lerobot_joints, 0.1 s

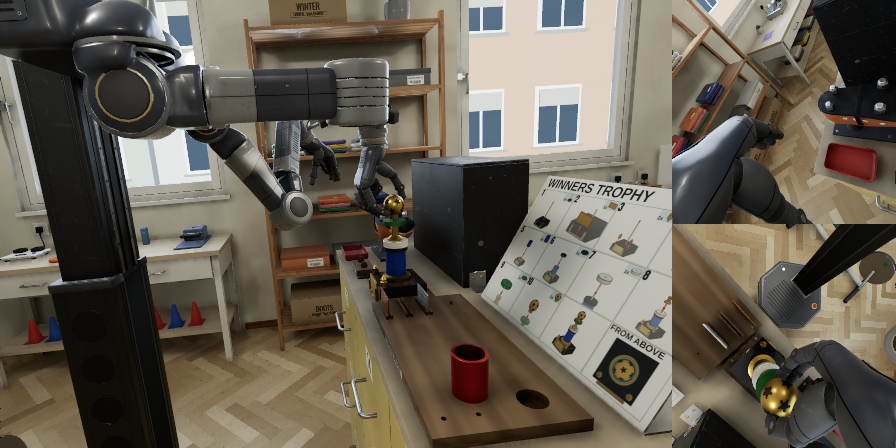R joints -5 89 -85 66 87 -95 -119, 500 74 223, 59 10 -80, -79 -14 -60, 40, tips 15 19 124, 24 74 125, 7 75 125, -10 40 61, -21 40 55. L joints 8 40 33 123 -24 -116 -17, 375 429 260, 0 0 -100, -72 -69 0, 96, tips 15 12 123, 21 -106 124, 4 -106 125, -13 -107 122, -28 -104 102. Torso joints 706. Base. Camera 287 -770 361, 9 98 -20, 99 -11 -7
{"right_j1.pos": -4.6, "right_j2.pos": 88.9, "right_j3.pos": -84.6, "right_j4.pos": 66.1, "right_j5.pos": 86.8, "right_j6.pos": -94.6, "right_j7.pos": -119.4, "right_grip.pos": 42, "right_thumb_x.pos": 14.5, "right_thumb_y.pos": 19.1, "right_thumb_z.pos": 124.1, "right_index_x.pos": 24.5, "right_index_y.pos": 73.5, "right_index_z.pos": 125.1, "right_middle_x.pos": 6.5, "right_middle_y.pos": 74.9, "right_middle_z.pos": 124.9, "right_ring_x.pos": -10.0, "right_ring_y.pos": 40.2, "right_ring_z.pos": 61.3, "right_little_x.pos": -20.8, "right_little_y.pos": 39.6, "right_little_z.pos": 55.4, "left_j1.pos": 8.3, "left_j2.pos": 40.0, "left_j3.pos": 33.2, "left_j4.pos": 122.9, "left_j5.pos": -24.1, "left_j6.pos": -116.1, "left_j7.pos": -17.0, "left_grip.pos": 100, "left_thumb_x.pos": 15.0, "left_thumb_y.pos": 12.0, "left_thumb_z.pos": 123.1, "left_index_x.pos": 21.1, "left_index_y.pos": -105.7, "left_index_z.pos": 124.2, "left_middle_x.pos": 4.0, "left_middle_y.pos": -106.2, "left_middle_z.pos": 125.3, "left_ring_x.pos": -12.5, "left_ring_y.pos": -106.9, "left_ring_z.pos": 121.5, "left_little_x.pos": -28.1, "left_little_y.pos": -104.4, "left_little_z.pos": 102.2, "t1.pos": 706.5, "forward.pos": 0.0, "left.pos": 0.0, "turn_left.pos": 0.0}

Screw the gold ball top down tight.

{"right_j1.pos": -8.4, "right_j2.pos": 88.6, "right_j3.pos": -84.0, "right_j4.pos": 60.4, "right_j5.pos": 86.0, "right_j6.pos": -94.6, "right_j7.pos": -93.8, "right_grip.pos": 27, "right_thumb_x.pos": 16.5, "right_thumb_y.pos": 36.2, "right_thumb_z.pos": 121.1, "right_index_x.pos": 22.9, "right_index_y.pos": 65.3, "right_index_z.pos": 123.3, "right_middle_x.pos": 6.4, "right_middle_y.pos": 66.6, "right_middle_z.pos": 122.9, "right_ring_x.pos": -10.0, "right_ring_y.pos": 40.3, "right_ring_z.pos": 59.1, "right_little_x.pos": -20.9, "right_little_y.pos": 39.8, "right_little_z.pos": 54.0, "left_j1.pos": 8.2, "left_j2.pos": 39.9, "left_j3.pos": 33.4, "left_j4.pos": 122.8, "left_j5.pos": -24.1, "left_j6.pos": -116.0, "left_j7.pos": -17.0, "left_grip.pos": 100, "left_thumb_x.pos": 15.0, "left_thumb_y.pos": 12.0, "left_thumb_z.pos": 123.1, "left_index_x.pos": 21.1, "left_index_y.pos": -105.7, "left_index_z.pos": 124.2, "left_middle_x.pos": 4.0, "left_middle_y.pos": -106.2, "left_middle_z.pos": 125.3, "left_ring_x.pos": -12.6, "left_ring_y.pos": -106.9, "left_ring_z.pos": 121.5, "left_little_x.pos": -28.2, "left_little_y.pos": -104.4, "left_little_z.pos": 102.2, "t1.pos": 707.7, "forward.pos": -0.1, "left.pos": -0.1, "turn_left.pos": 0.0}
